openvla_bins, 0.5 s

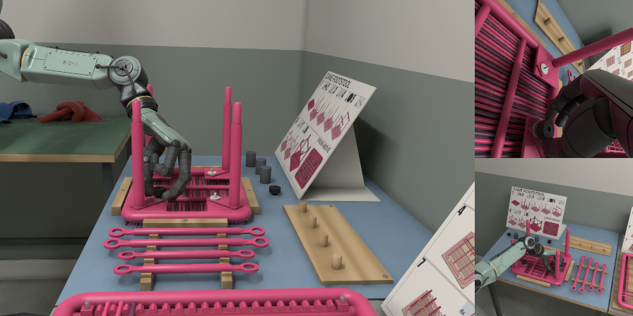R -159 67 939, -20 97 -14, 93 14 -35, 26, tips 16 37 147, 31 82 150, 8 82 150, -13 49 79. Base. Camera 372, 3 -96 -27

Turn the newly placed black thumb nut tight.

142 126 136 128 128 128 38 130 124 129 128 128 128 128 128 128 128 128 128 128 128 128
